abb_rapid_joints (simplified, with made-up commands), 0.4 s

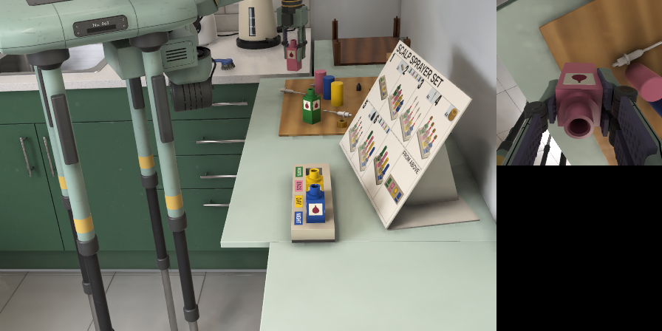R joints -79 111 68 106 -116 -104 109, 626 153 1019, 0 0 -100, 61 -80 0, 35. Torso joints 604. Base. Camera -245 -1577 1585, 33 83 -44, 91 -40 -7
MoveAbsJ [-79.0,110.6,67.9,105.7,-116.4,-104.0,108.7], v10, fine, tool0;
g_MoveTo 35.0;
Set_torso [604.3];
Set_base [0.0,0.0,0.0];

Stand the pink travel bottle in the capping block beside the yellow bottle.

MoveAbsJ [-75.7,116.3,60.5,100.9,-123.8,-110.6,103.0], v300, fine, tool0;
g_MoveTo 25.9;
Set_base [0.0,0.1,0.0];
